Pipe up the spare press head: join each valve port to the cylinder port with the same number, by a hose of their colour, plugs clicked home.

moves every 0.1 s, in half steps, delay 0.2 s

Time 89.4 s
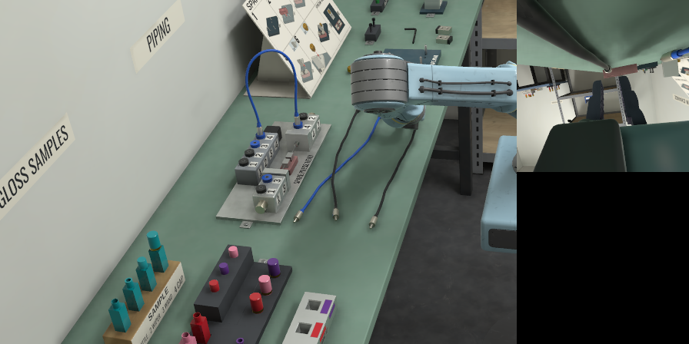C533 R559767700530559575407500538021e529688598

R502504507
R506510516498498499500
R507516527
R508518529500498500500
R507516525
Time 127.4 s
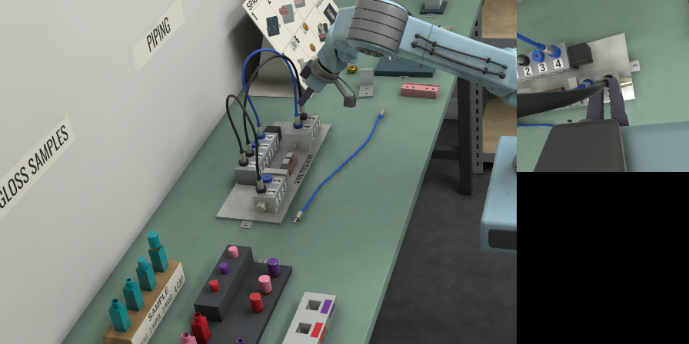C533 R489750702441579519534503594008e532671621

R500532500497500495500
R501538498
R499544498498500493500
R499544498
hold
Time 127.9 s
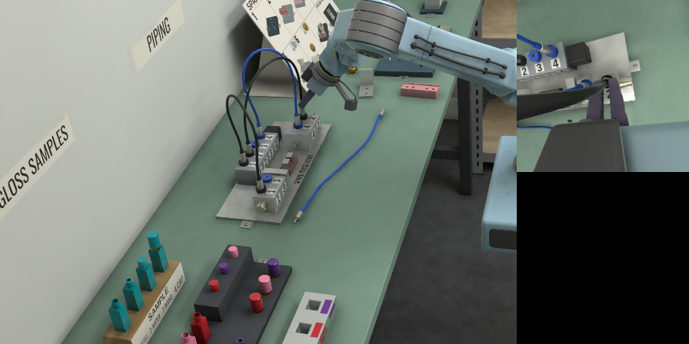C533 R489752702440577519534503594008e531672622

R499526498
R498514499498498493500
R498506499499498496500
R498498499
R498496499500500500500
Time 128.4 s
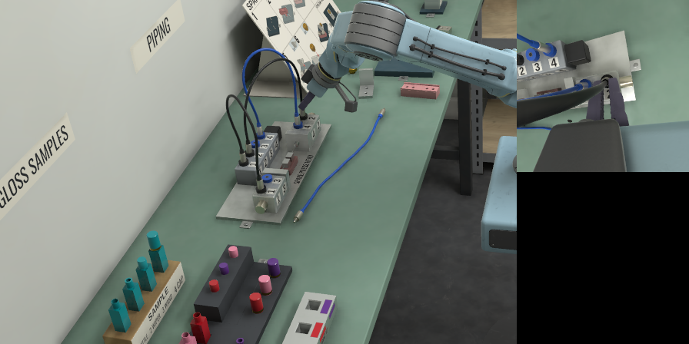C533 R489753702441578519534503594008e531673622

hold
hold
R498496499499500502513
hold
hold
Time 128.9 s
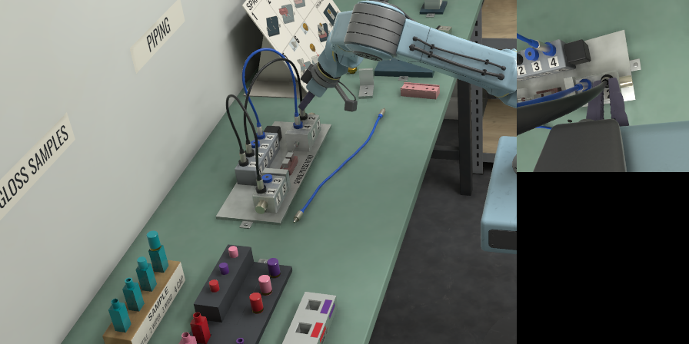C533 R489753702441579519534503594008e531673622

hold
hold
R505494497501498498500
R512488495504496495500
R519482493505492489500
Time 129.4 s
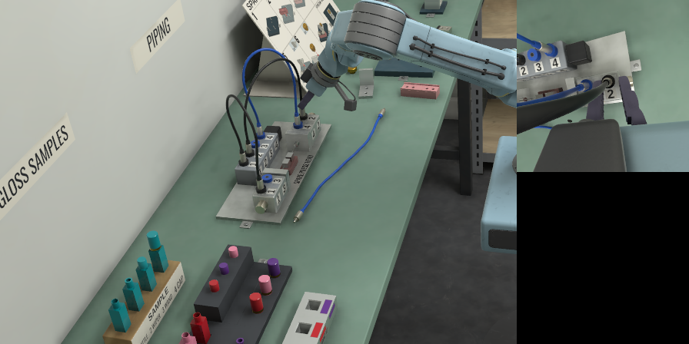C533 R489752702441579519534503594021e531672622

R521482494508488481500
R526490497511484476500
R528500498512480474500
R531506501512478472500
R530510503513478470500
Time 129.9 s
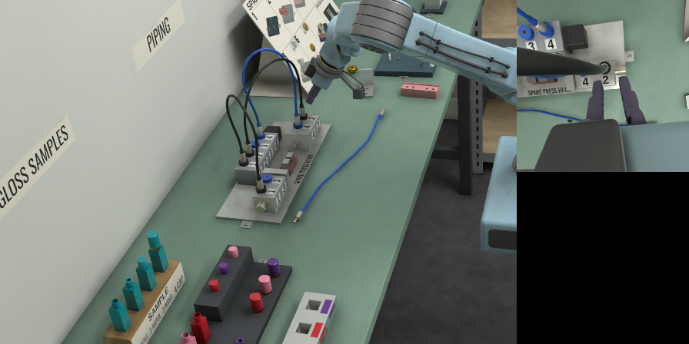C533 R495749700452586519523491597021e534668619

R530514503512480472500
R528516504512480472500
R528514504512480472500
R528514504513480470500
R528512504513480470500
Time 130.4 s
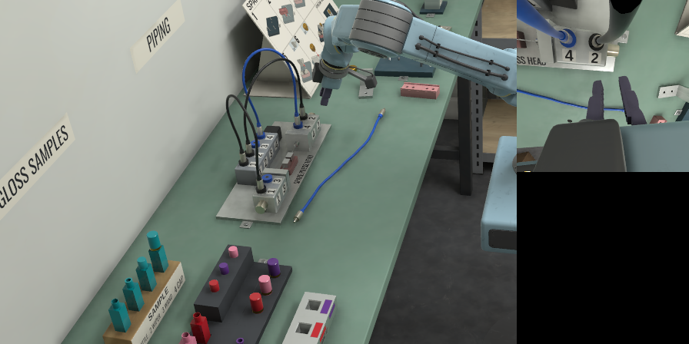C533 R503752701472594522499477597021e533669617

R526512503515478471500
R527512502514478473500
R527510502512480472500
R527510502513480470500
R525510501513480470500
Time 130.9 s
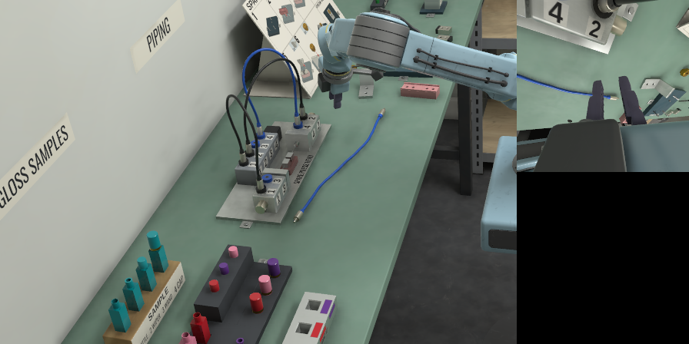C533 R511755702492595530473469591021e531674613

R525510501512480472500
R527508502512480472500
R527508502512478472500
R525508499512478472500
R527508500513480470500
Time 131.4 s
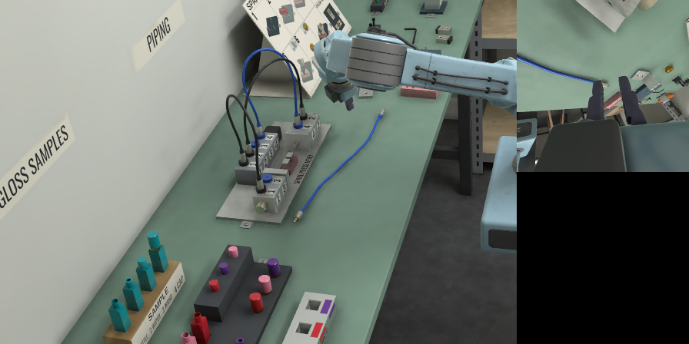C533 R518757702511590542447470579021e529681607

R527508500515480471500
R529508500514480473500
R530510498512480472500
R530510498512480472500
R529512500513478470500
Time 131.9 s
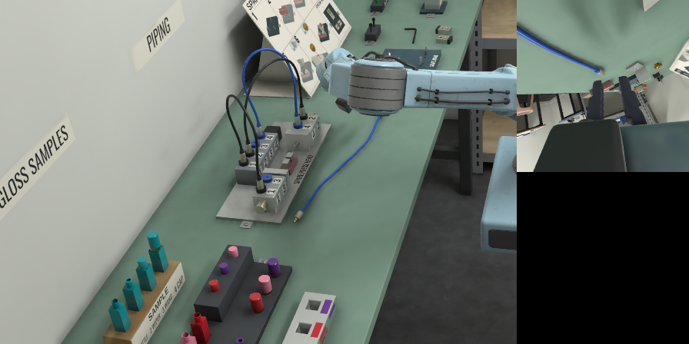C533 R526760702524579556426478564021e528690599

R527512502513478470500e499532475
R524516505512480472500e498528485
R520520510511482476500e495536488
R516524515510486480500e492536498
R511520514508490488500e493522508
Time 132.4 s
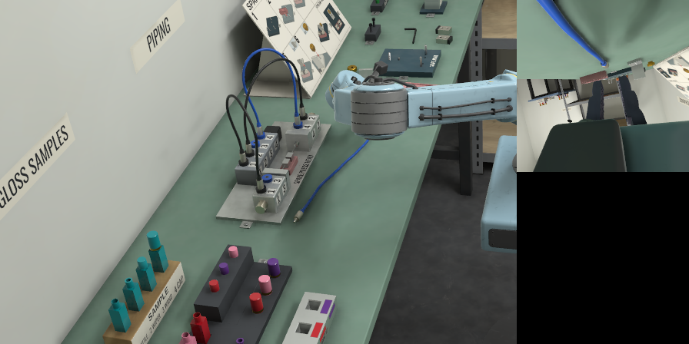C533 R533763703531565570411494546021e527698592

R505516510504494493500e495510511
R501508504e496504505
R499504502e498504499
Re499500502
hold
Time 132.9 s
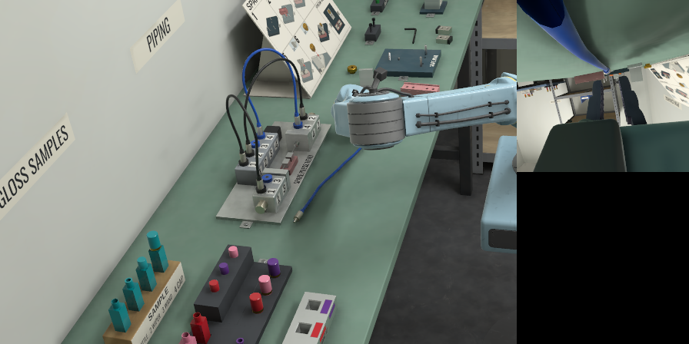C533 R535767706532558575408500540021e526704593

hold
R502502507
R506508514
R510514522498500499500
R512518524
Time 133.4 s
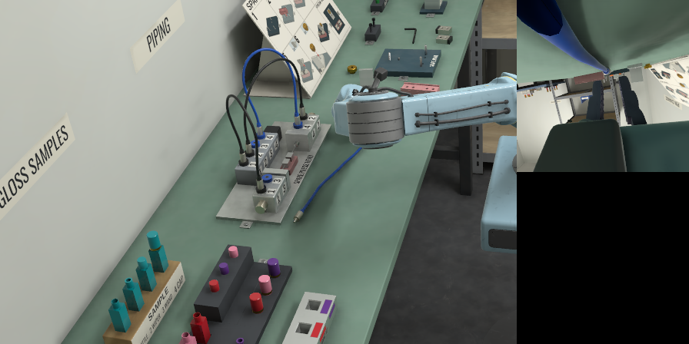C533 R535768707532558575408500540021e525704594

R510516522
R508512515
R504506507
hold
hold
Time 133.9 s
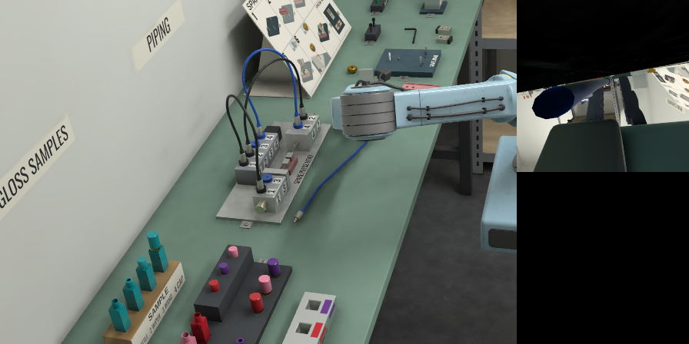C533 R538772712533559574408500540021e523704601

R500500500500498500479
hold
hold
hold
hold
hold
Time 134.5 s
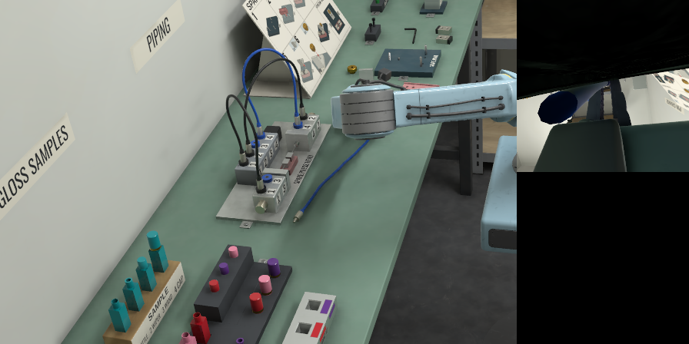C533 R538772712532559574408500539009e523703602

R500498500
R500492500499502502500
R498484499499504504500
R497476497495508509500
R492470491493512517500
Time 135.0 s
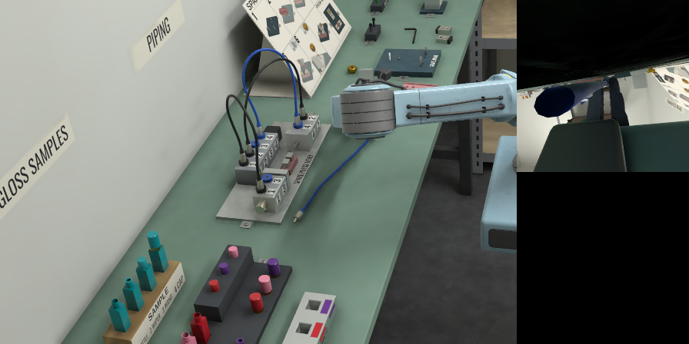C533 R538771712532559574408500540008e523703602

R484470483489516522500
R472474473488520526500e516454496
R462476466488522528500e516464488
R458480459488522528500
R455482456488522528500
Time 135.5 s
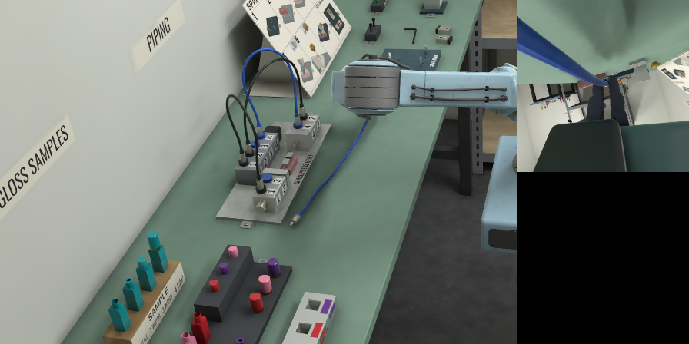C533 R534764709530569566415488551008e526691602

R452484451488520528500
R449486448488520528500
R447488445485522529500
R447490445486520527500
R445488444488520528500
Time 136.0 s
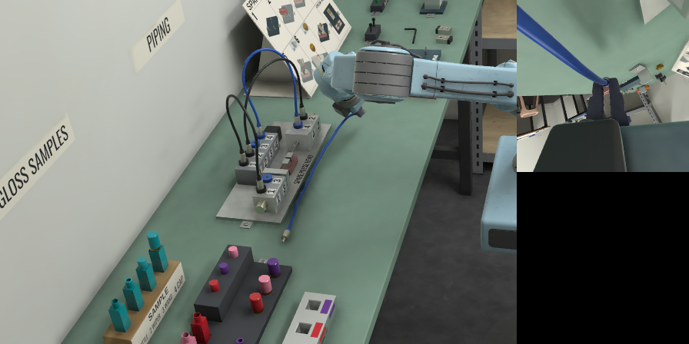C533 R521759696521583552432474569008e531683597

R443488444488520528500e515492477
R443490446488522528500e512494479
R444490448488522528500e513490485
R444488450488520528500e512490487
R443486454488520528500e510492488
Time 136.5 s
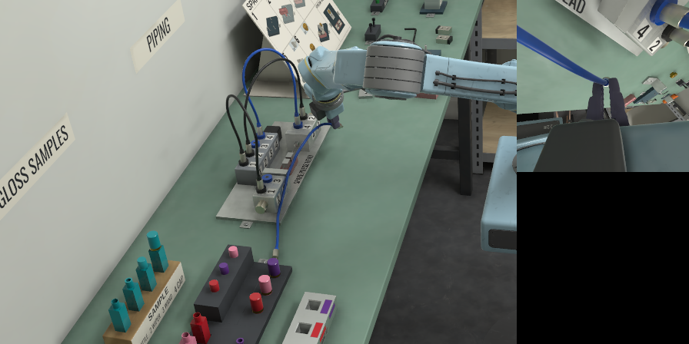C533 R506756680507592539455468584008e535679592

R441486458488522528500e507494490
R444486465488520528500e506498493
R444486471488520528500
R443484481487520530500
R443482490487522530500
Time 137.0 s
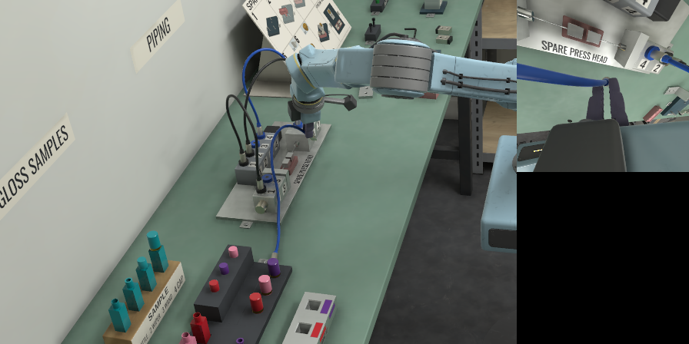C533 R490752668489595528481470594008e538677589

R444480500488522528500
R445478509488520528500
R448478522488520528500
R449480531488522528500
R452484536488522528500
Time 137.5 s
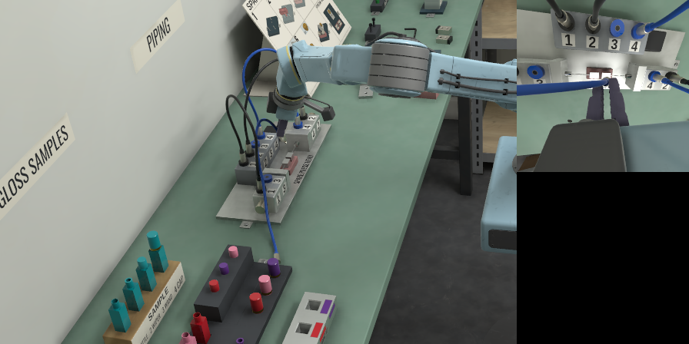C533 R475747666468592521507480598008e537677591

R458488538490520528500
R466500530490518526500
R477512520492516521500
R486516511494510515500
R493514504496506507500
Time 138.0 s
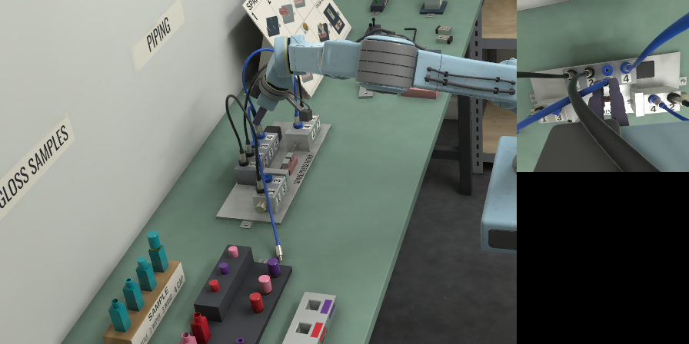C533 R463744675450584520529495596008e532679599

R498508501
hold
R500500500
hold
R500502500
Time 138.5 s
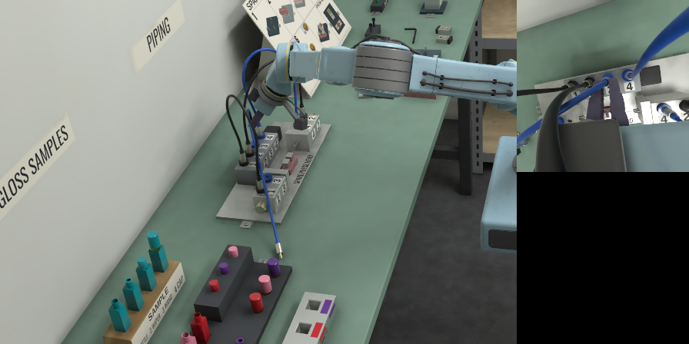C533 R461747677445581520534500594008e531682600

R500508500501500502500
R500516500503500503500
R500518500
R500518500
R500518500
R501520498498500499500
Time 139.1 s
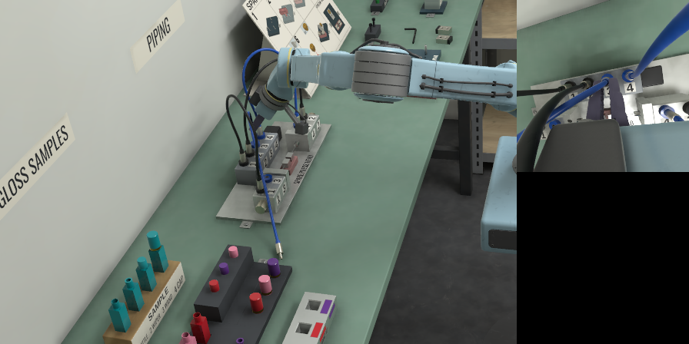C533 R460750677444580521534499594008e530684599

R501526498497500497500
R500530500497500495500
R500538500
R500544500
R498542499496500493500
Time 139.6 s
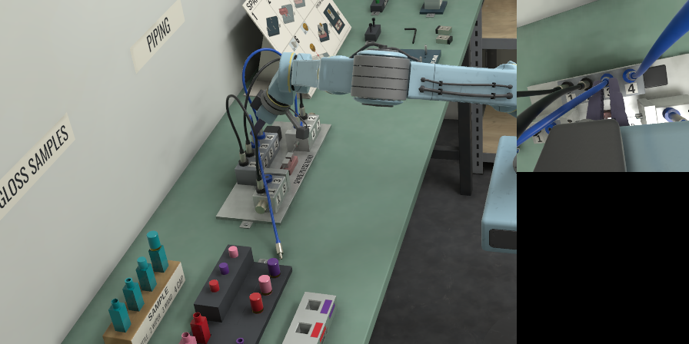C533 R460752677443580521534500594008e529686599

R499536498
R501526498498500493500
R500514500499500496500
R500506500499500498500
R500498500
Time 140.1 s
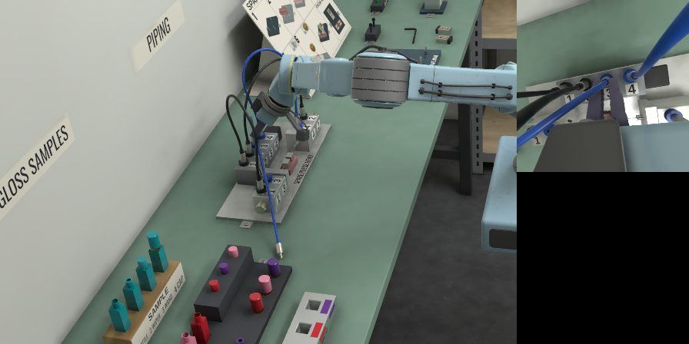C533 R460753677443580521534500594008e529687599

R500496500
R500496500500500500500
hold
hold
R500496500502500501512
hold
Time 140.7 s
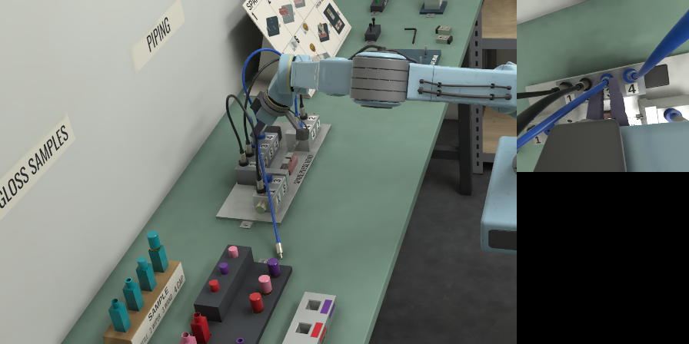C533 R460753677444581520534500594008e529686599

R500496500
hold
R502498499
R507490496498502499500
R515484486493506496500
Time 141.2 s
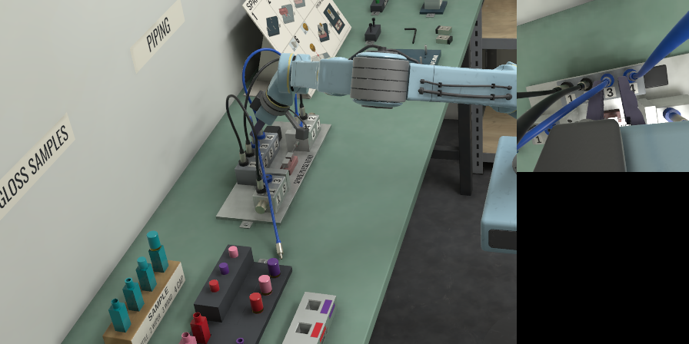C533 R460753676444580521534499594020e529686599

R522480473488512492500
R527484458484516489500
R530494440481520486500
R531502424478524483500
R531508415476524481500
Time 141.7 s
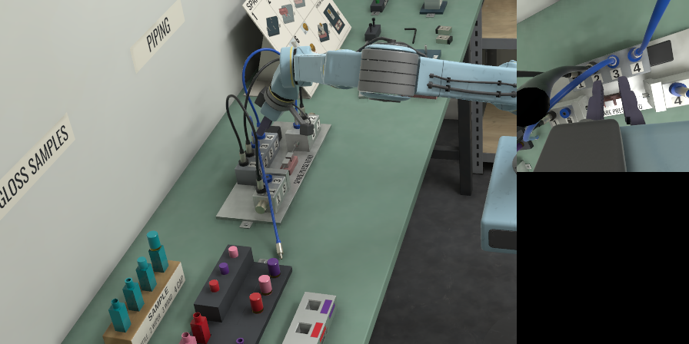C533 R466749669452586518544506590020e533681595

R527510416476524481500
R524510419476524483500
R519510420476524483500
R516508425476524483500
R511506428476526481500
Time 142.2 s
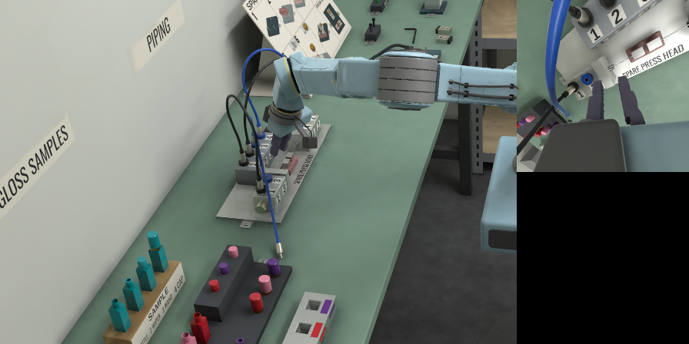C533 R474750647470595508565515574020e540680583

R508504429476524481500
R504504430476524483500
R501504434476524483500
R496506436476524483500
R491506437476524483500
